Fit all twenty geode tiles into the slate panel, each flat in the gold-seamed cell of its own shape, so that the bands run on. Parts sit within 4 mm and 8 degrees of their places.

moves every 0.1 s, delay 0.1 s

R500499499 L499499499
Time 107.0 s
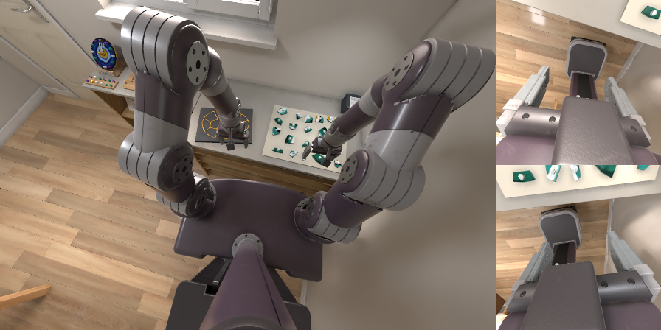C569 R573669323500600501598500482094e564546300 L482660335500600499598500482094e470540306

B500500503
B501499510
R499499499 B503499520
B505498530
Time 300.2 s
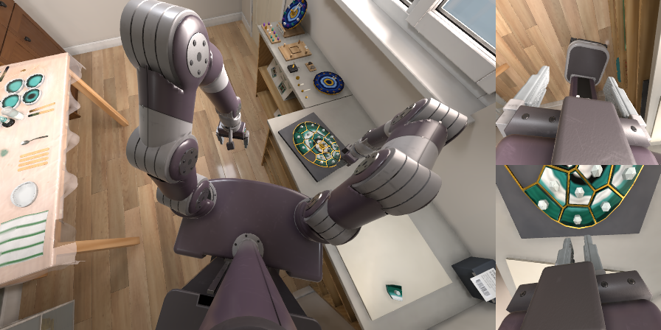C569 R613689321500600501581500558021e588572296 L482659335500600499598500482094e470539307

R515499436499528500500
R515499437499528499500
R516499437499528499500e510498461 Le500500501
R516499437499528500500
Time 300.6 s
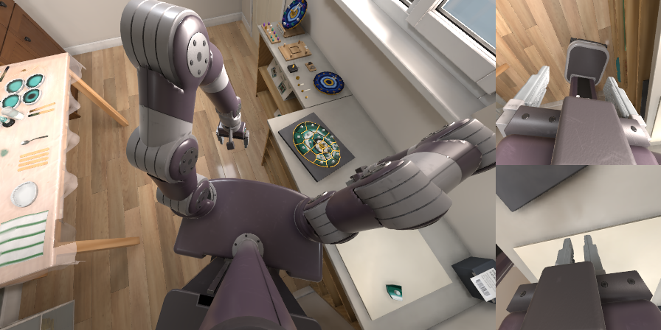C569 R619689295500600501598500522021e594569281 L482659335500600499598500482094e470539308

R516499436499528500500
R516499436498528500500
R516499437498529499500
R516500437499529499500
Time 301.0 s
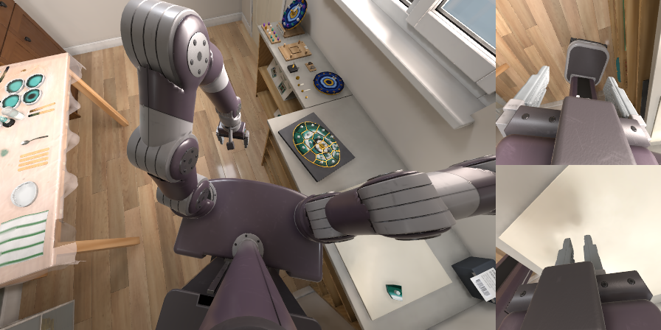C569 R626689269500600501598501482021e598569264 L482659335500600499598500482094e470539308

R516500436499528500500
R516499436499528500500
R517499436498528500500
R516499437498528500500
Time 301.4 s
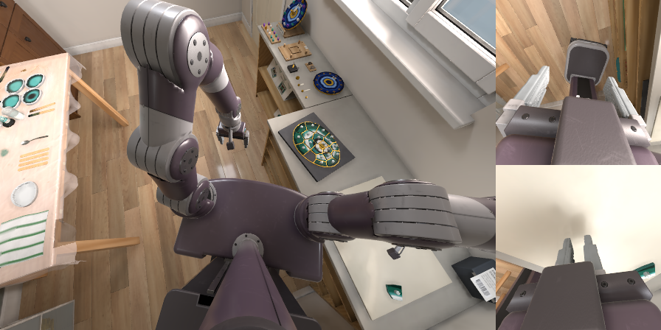C569 R633689242500600501583501444021e601570247 L482659335500600499598500482094e470539308

R516499437499528500500
R517499436499528500500
R517500436499528500500
R516502438498528500500
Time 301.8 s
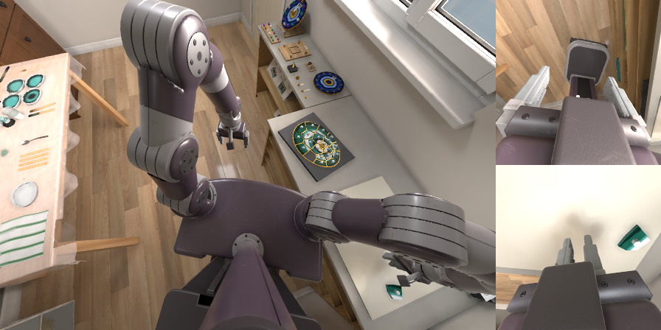C569 R639689216500600501554501416021e603575232 L482659335500600499598500482094e470539308

R515505442498526499500
R512509453499520499500
R508513468499514500500
R504511483499508500500
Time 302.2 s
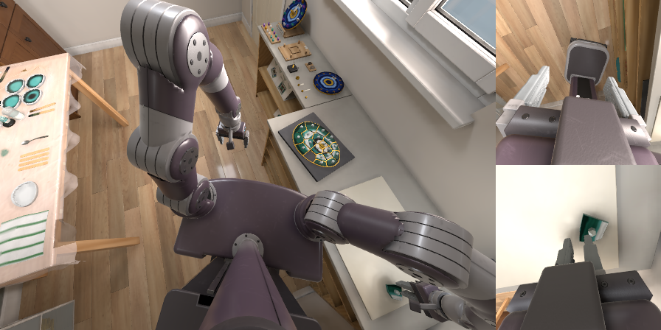C569 R645691193500600501521501402021e604584219 L482659335500600499598500482094e470539308

R502506493
hold
hold
hold
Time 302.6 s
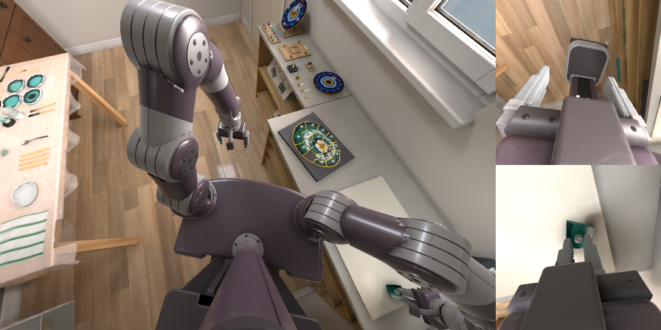C569 R646695189500600500514500401021e605589216 L482659335500600499598500482094e470539308

hold
hold
R499499502
hold
hold
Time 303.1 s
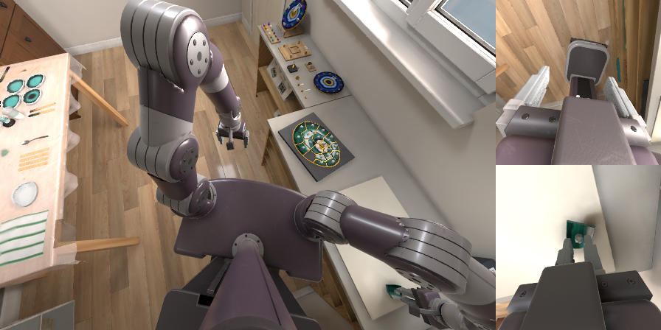C569 R646695189500600500514500401021e605589217 L482659335500600499598500482094e470539308

hold
R500506500
R499513499
R499515500
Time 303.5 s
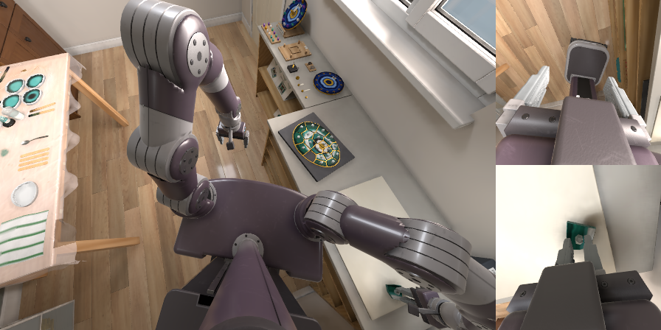C569 R646697189500600500514500401021e606590217 L482659335500600499598500482094e470539308

R500510500
R499505500
hold
hold
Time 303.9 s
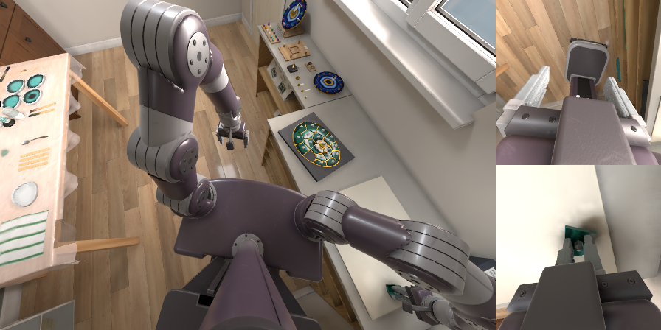C569 R646701189500600500514500401021e606594216 L482659335500600499598500482094e470539308

hold
R500499501500500500479
hold
hold
hold
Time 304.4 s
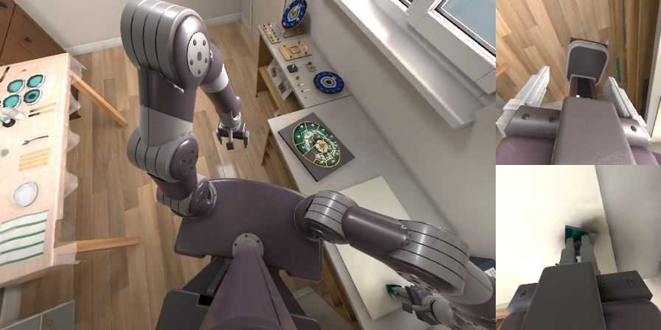C569 R646701189500600500514500401012e606594216 L482659335500600499598500482094e470539308

R499493500
R499482500
R497474504500498500500
R495474511500495500500
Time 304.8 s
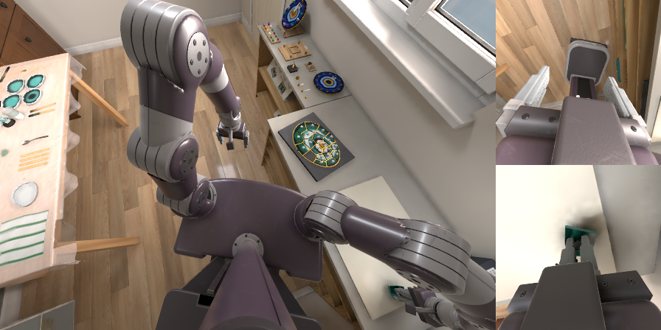C569 R646696189500600500514500401012e606591216 L482659335500600499598500482094e470539308

R489480523500490500500
R483486537500483500500
R478491548500477500500
R475495556500474501500
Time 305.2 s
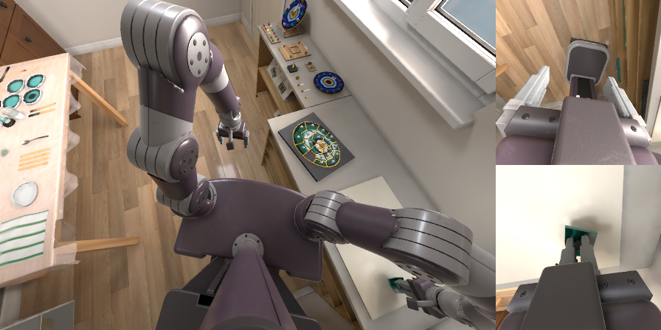C569 R641689200501600499532499405012e603580222 L482659335500600499598500482094e470539308

R473498559501472501500
R473499560501472501500
R473500560501472500500e490487533
R472500560501472500500e490489535
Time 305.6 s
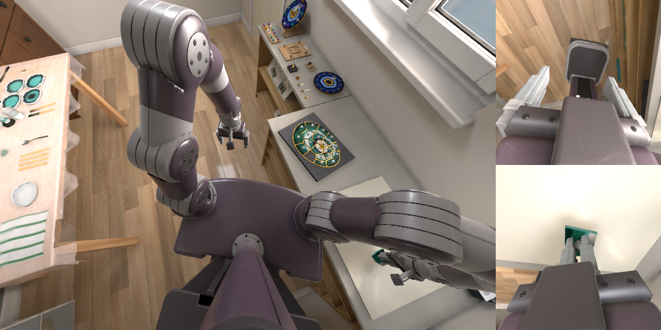C569 R631688224500600499566499425012e600571235 L482659335499600499598500482094e470539308

R472499560501471500500e490491535
R473499559501471501500
R473500559501472501500
R473500559501472500500
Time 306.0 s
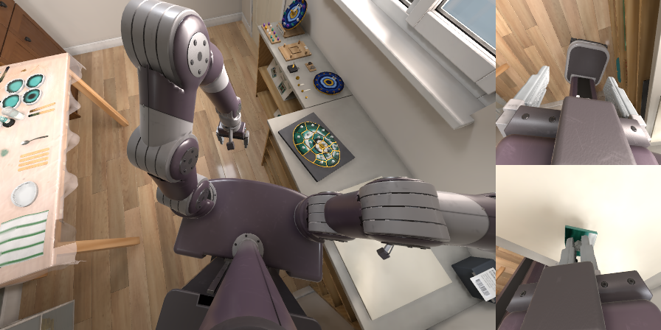C569 R621689249500600499591499458012e596567250 L482659335499600499598500482094e470539308

R473499559501471500500
R473499559501472501500
R473500559501472501500
R473500560501472500500
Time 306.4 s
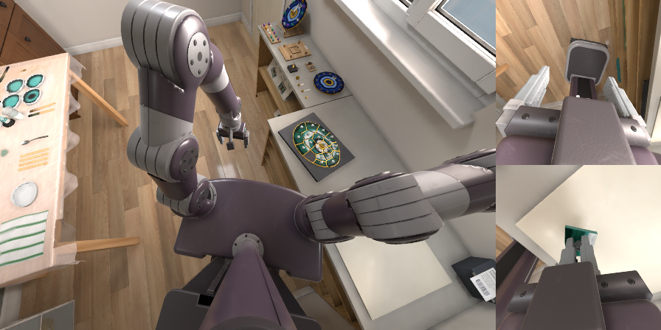C569 R610689274500600498600500497012e592565266 L482659335499600499598500482094e470539308

R473500560502471501500
R473499560502471501500
R473500559501472501500
R473500560501472501500
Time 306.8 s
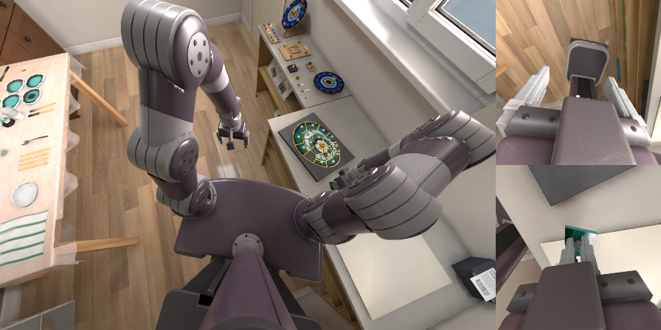C569 R599689298501600499593500537012e584565284 L482659335499600499598500482094e470539308

R473500560501472501500
R473499560501472501500
R474501558501473501500
R476503554501474501500
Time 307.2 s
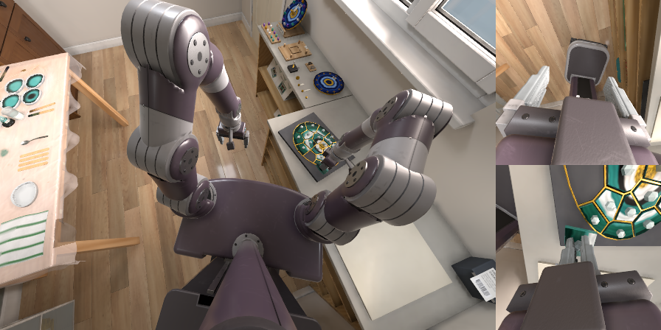C569 R589689323501600499571500570012e575567298 L482659335500600499598500482094e470539308

R481505544502479501500
R486507530502486501500
R492510516501492500500
R497512506
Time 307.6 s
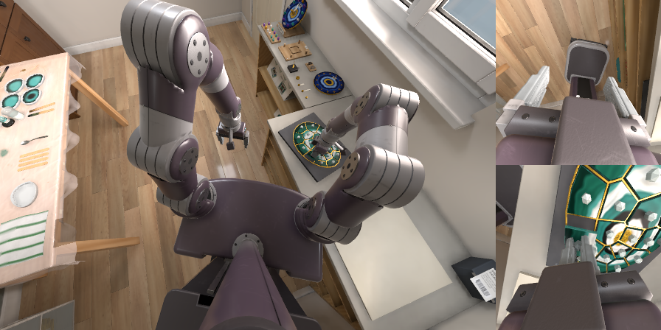C569 R582692339500600499551500586012e570573308 L482659335500600499598500482094e471539307

R499509501
R500504500e500506499 Le500500502
Le500501499
hold
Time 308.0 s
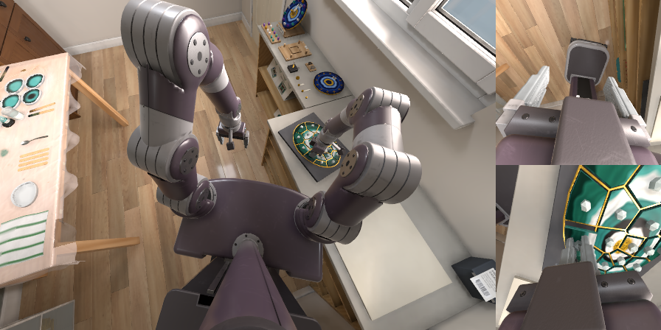C569 R581695340501600500549500587012e569576310 L482659335500600499598500482094e470539307

hold
R498503499
R497507498
R498508498
